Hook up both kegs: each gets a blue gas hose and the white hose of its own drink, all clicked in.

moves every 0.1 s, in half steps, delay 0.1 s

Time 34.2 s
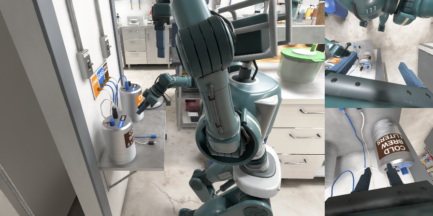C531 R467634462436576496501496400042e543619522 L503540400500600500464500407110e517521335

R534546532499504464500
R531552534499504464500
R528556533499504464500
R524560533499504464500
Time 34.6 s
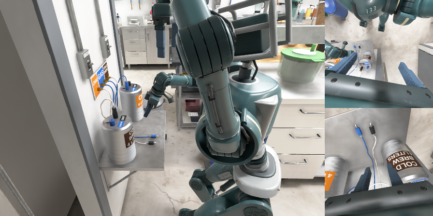C531 R475644469458591497497495400042e545619523 L503540400500600500464500407110e517521335

R521566532501504463500
R518572531501504463500
R515576528499504464500
R509580527500504466500e488512486
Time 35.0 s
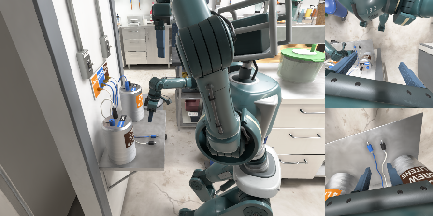C531 R480658476484599498493497400042e546621522 L503540400500600500464500407110e517521335

R509586522500504466500
R506582515501504468500
R505574509500502470500
R503554505501502479500
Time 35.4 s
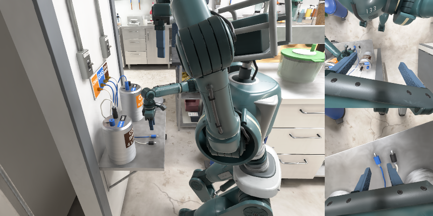C531 R482676481510599498490499401042e542625518 L503540400500600500464500407110e517521335

R502532504501502488500
R501514502
hold
hold
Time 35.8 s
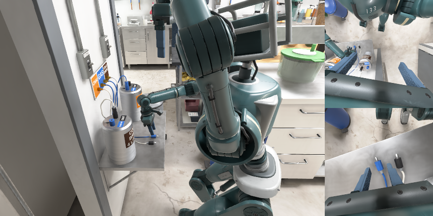C531 R482684482521598498488500401042e539627514 L503540400500600500464500407110e517521335

hold
R498504501500494500500
R498510501500488500500
R498526501500482500500
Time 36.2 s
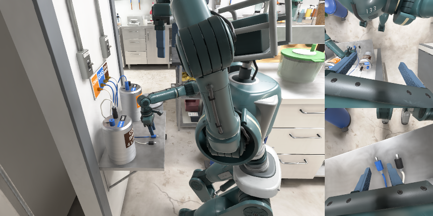C531 R482685482521598498491500400042e539627514 L503540400500600500464500407110e517521335

R499540503500480500500
R499542503500486500500
R498536501
R500526500
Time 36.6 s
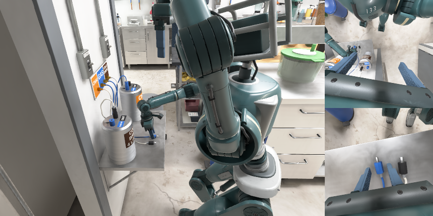C531 R482692482521598500502500400042e538629512 L503540400500600500464500407110e517521335

R502516499
R500506500
hold
hold
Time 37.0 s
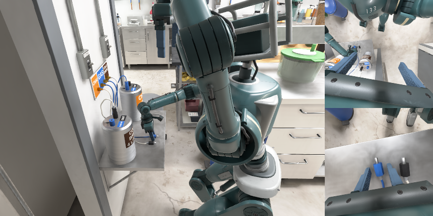C531 R482695482521598501503500400042e539631511 L503540400500600500464500407110e517521335

R500502500500500500460
R500502500500500500460
R500502500500500500461
hold
hold
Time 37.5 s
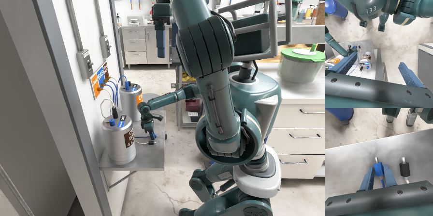C531 R481695482521598500503500400021e538631511 L503540400500600500464500407110e517521335

hold
hold
R502490499
R501474497501500502500
R496444493502502512500
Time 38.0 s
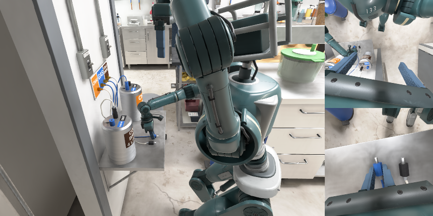C531 R482694482521598501503500400020e539631511 L503541400500600500464500407110e517521335

R496422484502502521500e518474534
R496406475500502527500
R493402465501504529500
R491402457502504530500
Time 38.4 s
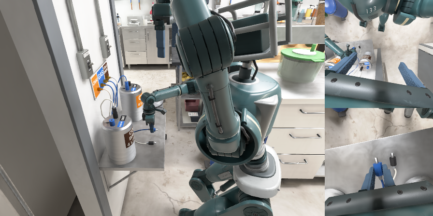C531 R481677477504600502501501400020e541626517 L503540400500600500464500407110e517521335

R489404452502502530500
R486408447500502531500
R483408441501504533500
R478410437501504533500
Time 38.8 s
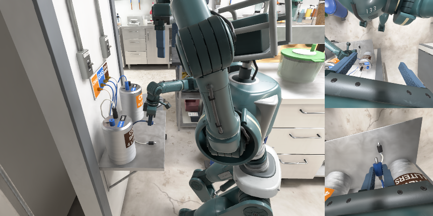C531 R478656467481598503498503400020e540621518 L503540400500600500464500407110e517521335

R475414434501504533500
R469418435502502535500e455470469
R465422437503502537500e455470465
R461432442503504537500e458474463
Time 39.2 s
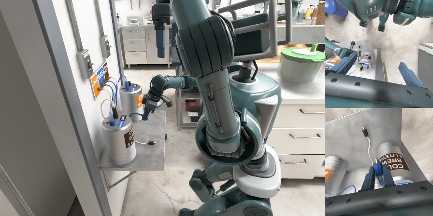C531 R472637453456590506495504400020e531616512 L503540400500600500464500407110e517521335

R458440445501504538500e463478463
R453448452501502538500
R449454459502502539500
R447462467504504538500
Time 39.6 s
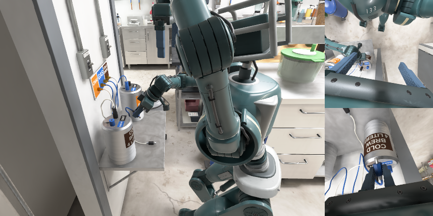C531 R463625442434574509491504400020e523611504 L503540400500600500464500407110e517521335

R444472475503504537500
R442480483501502538500
R443488489501502538500
R443494494504502538500
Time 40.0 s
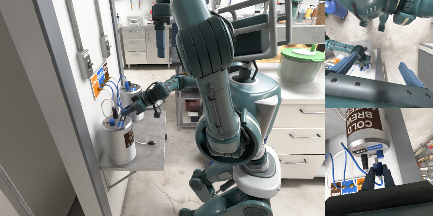C531 R450619437416553512487502401020e519610499 L503540400500600500464500407110e517521335

R441498499504504538500e500508496
R446500505502504535500
R455502508502502530500
R469504505502500521500
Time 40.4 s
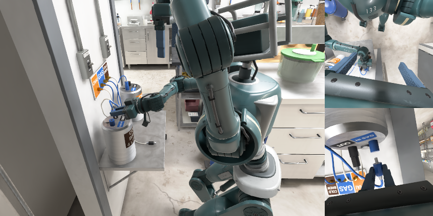C531 R439619437406531515484501401020e519613497 L503540400500600500464500407110e517521335

R481502503501500515500
hold
R497500499
hold
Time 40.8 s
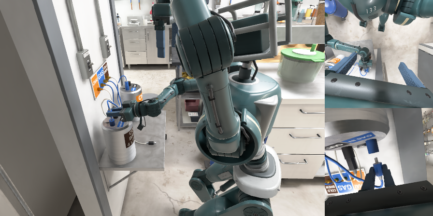C531 R435620437403520516484500401020e519615497 L503540400500600500464500407110e517521335

hold
R501504502
R501508502
R501512502
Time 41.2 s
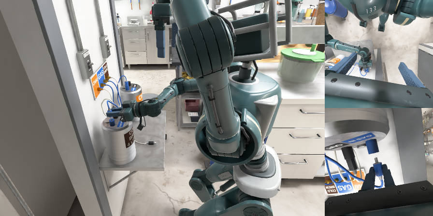C531 R435620437403520516484500401020e519615497 L503540400500600500464500407110e517521335

R501512502
R500512500
R500510500
R500510500
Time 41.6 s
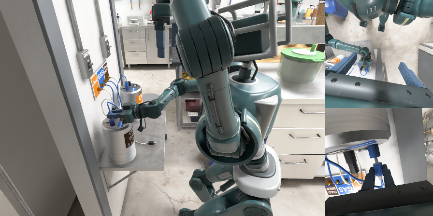C531 R435623438403520516484500401020e520617497 L503540400500600500464500407110e517521335

R500512500
hold
hold
hold
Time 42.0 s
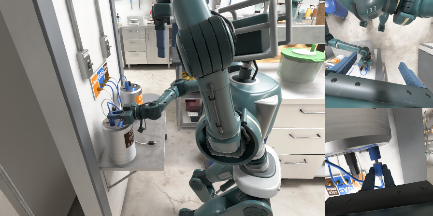C531 R435623438403519516484500401020e520618497 L503540400500600500464500407110e517521335

R498516501500500496500
R498524501
R497536499498500492500
R496544500499500489500e501506497
R496554500498500488500e501506497
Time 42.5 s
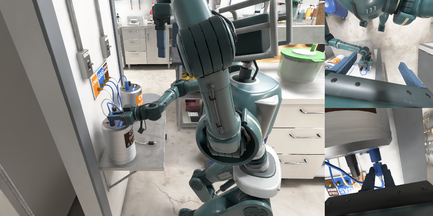C531 R435625438403520516483500401020e521618496 L503540400500600500464500407110e517521335

R496562500499500485500
R496562500498500483500
R494564501
hold
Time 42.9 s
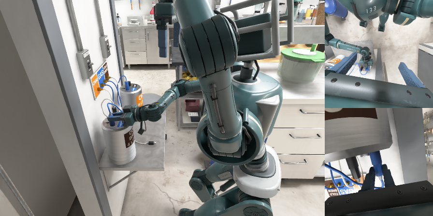C531 R435626438403520516483500401020e520618496 L504540400500600500464500407110e517521334

R494560501
R496544500498498488500
R497524499500498491500
R497504499500498496500
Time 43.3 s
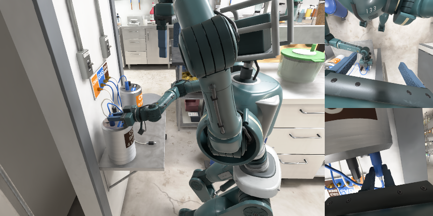C531 R435626438403520517483500401020e520619496 L504540399500600500464500407110e517521334

R499490498500498500500
R499486498
hold
R499490498501500502500
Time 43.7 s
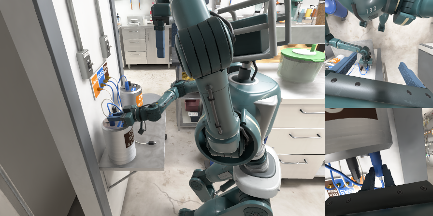C531 R435626438404521516483500401020e521619496 L503541400500600500464500407110e517521335

R499494498501500502500
R500496500
hold
hold
R500496500498500501522
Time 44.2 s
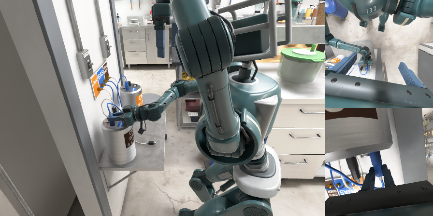C531 R435626438404521516483500401020e521619496 L503540400500600500464500407110e517521335

hold
hold
hold
R500506500
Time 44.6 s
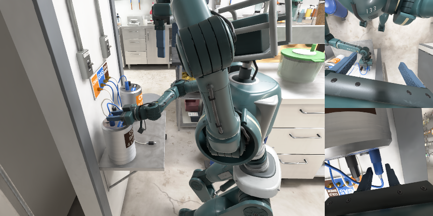C531 R435625438404521516483499401038e520618496 L503540400500600500464500407110e517521335

hold
R504502500501500497500
R510502497501500493500e497490504
R523502497500500487500e498488505
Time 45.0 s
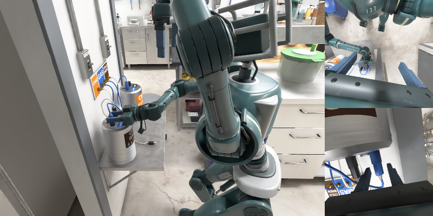C531 R435626438404522516484500401042e521618496 L503540400500600500464500407110e517521335

R537504494498498479500e500488509
R551504494496498471500
R558506495496498466500
R562508497497496463500
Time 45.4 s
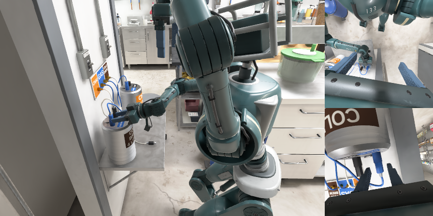C531 R443626437408536515485501401042e520616498 L503540400500600500464500407110e517521335

R562512502497496463500
R559516505497498463500
R556520512497498463500e505496509
R552526518497498463500e509496518
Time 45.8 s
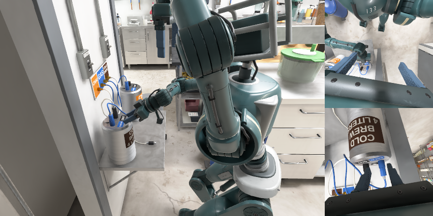C531 R456629437421560511488502401042e521615500 L503540400500600500464500407110e517521335

R549530524497498463500
R547536530497498463500
R543540534497496463500
R536546540497496463500
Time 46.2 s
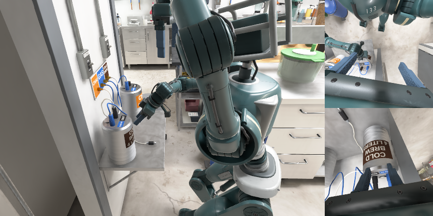C531 R467635442440579508490503401042e524616504 L503540400500600500464500407110e517521335

R530552545497498463500
R527560547497498463500
R523566549497498463500
R519572549498498465500
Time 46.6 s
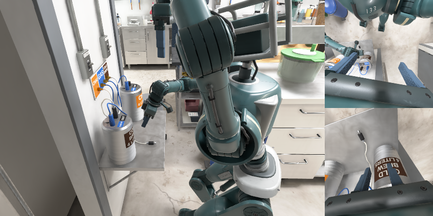C531 R474646451463593505493502400042e530619510 L503540400500600500464500407110e517521335

R514578549498496465500
R510582545497496463500
R508588541497498463500
R506590533498498465500
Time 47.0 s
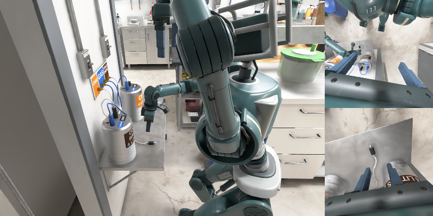C531 R477663461490599502497501400042e535624512 L503540400500600500464500407110e517521335

R505586522500498469500
R502570512499498476500
R501548506499498485500
R501526502500498491500
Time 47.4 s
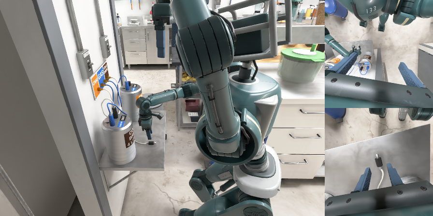C531 R478681467514599500498500400042e534628508 L503540400500600500464500407110e517521335

hold
hold
hold
hold
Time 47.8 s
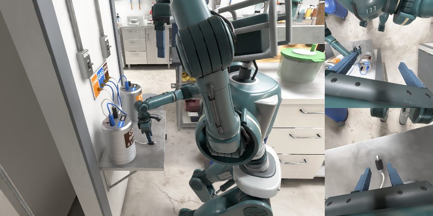C531 R479684467518598500499500400042e533629506 L503540400500600500464500407110e517521335

R500508500499500503500
R500518500500500504500e505502506
R500532500500500504500
R499540498500500504500
R500538500
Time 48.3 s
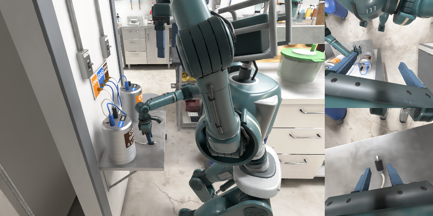C531 R478688467515599500499500400042e534630507 L503540400500600500464500407110e517521335

R500532500
R500522500
R500512500
hold
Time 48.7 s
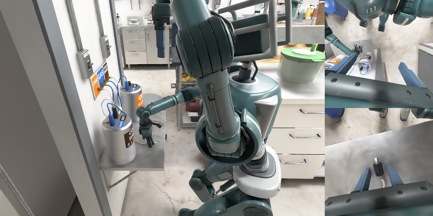C531 R479695467514599500499500400042e535633505 L503540400500600500464500407110e517521335

hold
R500502500500500500460
R500502500500500500460
R500502500500500500460
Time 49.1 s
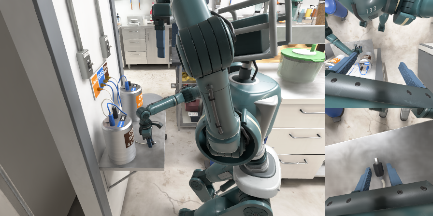C531 R478695467514599500499500400036e535633505 L503540400500600500464500407110e517521335

hold
hold
hold
R501494502
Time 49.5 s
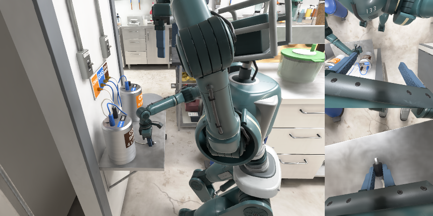C531 R478695467514599500499500400020e535633505 L503540400500600500464500407110e517521335

R499482503
R497458508499500507500
R499432519499498519500
R500416534498498526500
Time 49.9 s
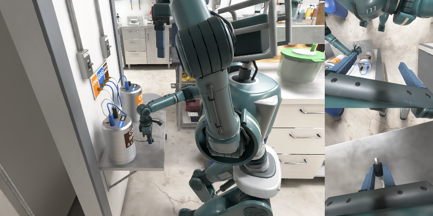C531 R478689468510599500499500400020e535631507 L503541400500600500464500407110e517521335

R499410550498498526500
R496410561498498526500
R495414568498498526500e550458557
R494420575498498526500e555458555
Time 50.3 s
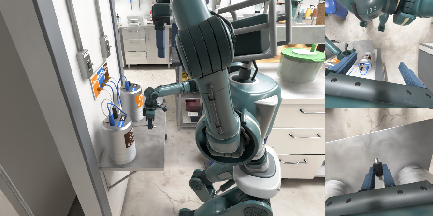C531 R478670479489599498501498400020e545625520 L503540400500600500464500407110e517521335

R494424580498498526500
R493426582498496526500
R490428584498496526500
R486432586498498526500
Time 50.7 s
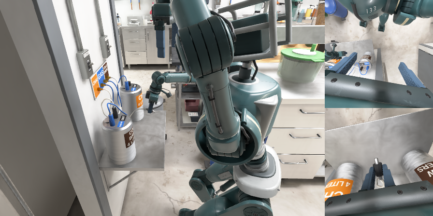C531 R476653497470595496504497400020e557617531 L503540400500600500464500407110e517521335

R485434589498498526500
R482436591498498526500
R480438592499498528500
R476442592498498530500
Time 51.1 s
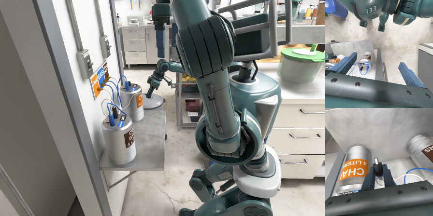C531 R473639516452588493507496400020e569611536 L503540400500600500464500407110e517521335

R469444593497498533500
R464446591496496536500
R457450583497496538500
R453458574498498539500
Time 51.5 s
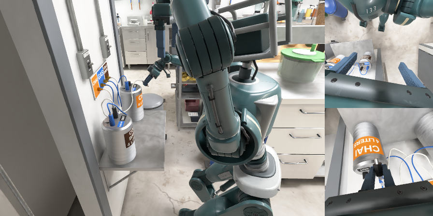C531 R466627536433573489511495401020e574609538 L503540400500600500464500407110e517521335

R448466561498498539500e489508497
R445476546497498538500e480516492
R443482534497498538500
R441490522497496538500
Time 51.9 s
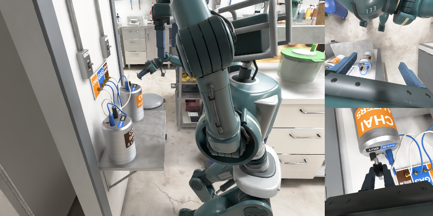C531 R454620548415551486514496401020e572611537 L503540400500600500464500407110e517521335

R441496513497496538500
R445500504499498537500
R449502497498498535500
R459504494497498529500
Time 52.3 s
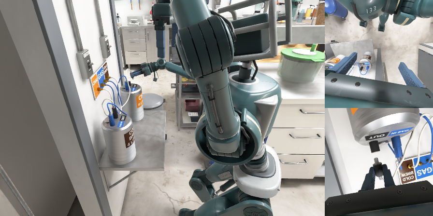C531 R442619550405525483517499402020e563620532 L503540400500600500464500407110e517521335

R472504494499500519500
R485502497500500509500
hold
hold
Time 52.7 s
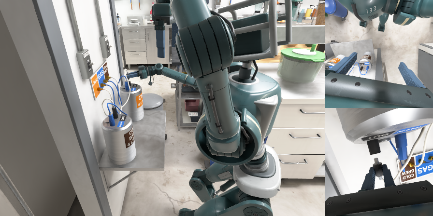C531 R437620550403513482518500402020e557625526 L503540400500600500464500407110e517521335

hold
R501504497
R501508497
R501510497
R499508498
